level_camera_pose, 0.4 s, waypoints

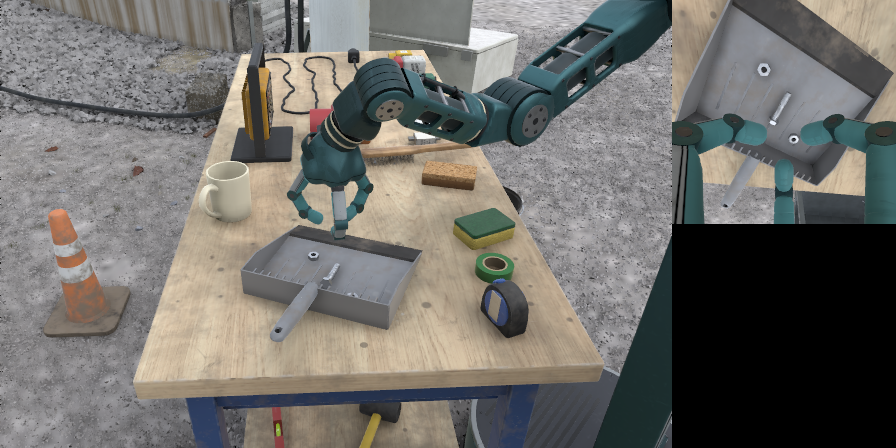R -9 495 755, 0 100 1, 93 1 -35, 36, tips 0 -26 137, 22 13 136, -23 13 136. Camera 598, -1 55 84, 100 1 0
R498624439500600501593501465036t500500500i500500500m500500500

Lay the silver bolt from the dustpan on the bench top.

R497650437500600501595500469036m501500500
